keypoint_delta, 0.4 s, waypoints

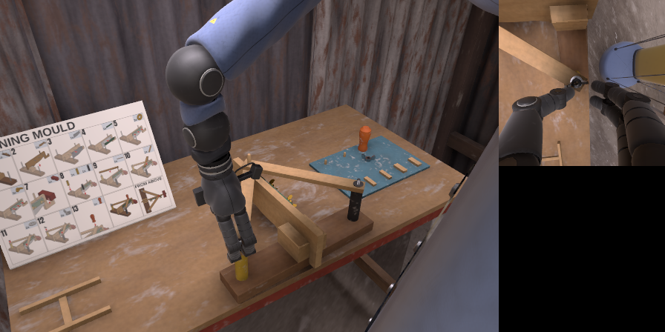R -48 619 591, 12 99 -2, 40 -7 -91, 27, tips 0 -24 176, 15 26 178, -15 26 178. Base. Camera 1593, -2 59 81, 100 3 0

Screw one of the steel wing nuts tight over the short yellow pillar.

R515499508498500505501500496t500495501i500500500m500500500 B500500500
